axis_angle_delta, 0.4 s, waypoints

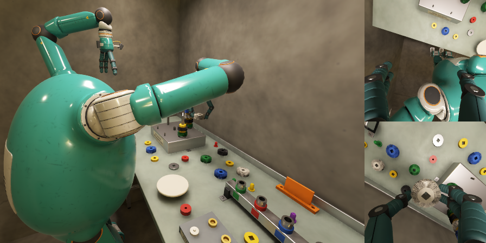R 492 -82 234, 0 0 -100, -43 90 0, 50, tips 0 -34 145, 12 34 147, -12 34 147. L 189 266 427, 0 0 -100, 0 -100 0, 126, tips 0 75 145, 12 -74 147, -12 -74 147. Base. Camera -141 -648 489, 64 70 -33, 75 -66 3

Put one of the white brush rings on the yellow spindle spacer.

right position: 0.8 13.0 1.1; rotation: 0.05 0.00 1.00 8.6; gripper: 3.5; thumb: 0.0 1.4 -0.3; index: 0.0 -1.2 -0.2; middle: 0.0 -1.2 -0.2
left position: 0.0 0.0 0.0; rotation: -0.92 -0.38 -0.01 0.1
base: 0.0 0.0 0.0
